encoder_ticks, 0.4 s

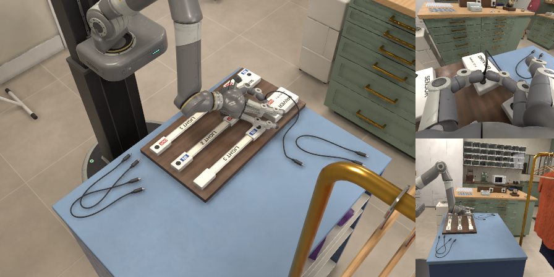R joints -16 45 -19 128 89 94 -104, 580 219 945, 45 84 -31, 88 -47 1, 4, tips 0 -15 157, 30 94 176, 0 12 162, -30 94 176. Torso joints 768. Base. Camera 1172 -621 1988, -46 43 -77, 72 70 -3
1870,2556,1837,3501,3064,3122,860,4,0,-15,157,30,94,176,0,12,162,-30,94,176,768,0,0,2048

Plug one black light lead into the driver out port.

1871,2562,1839,3499,3066,3122,856,0,0,-1,148,30,94,176,0,-12,145,-30,94,176,768,0,0,2048
